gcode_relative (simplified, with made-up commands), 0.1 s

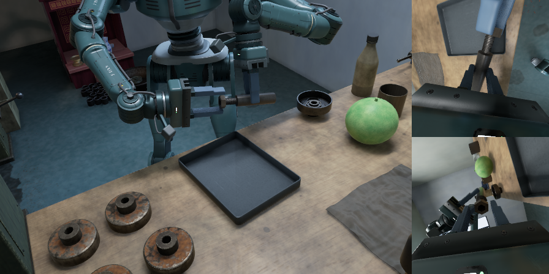R 524 166 999, -29 95 -13, -4 -14 -99, 46. L 497 247 991, 36 7 -93, -87 -33 -37, 27. Camera 1254 243 1445, -79 -13 -60, -10 99 -8

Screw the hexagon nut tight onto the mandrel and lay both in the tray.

T1 G91 G1 X0.6 Y0.1 Z-0.1 A3.9 B-12.5 C0.9 S45.7
T2 G91 G1 X0.0 Y0.0 Z0.0 A0.0 B0.0 C0.0 S0.1
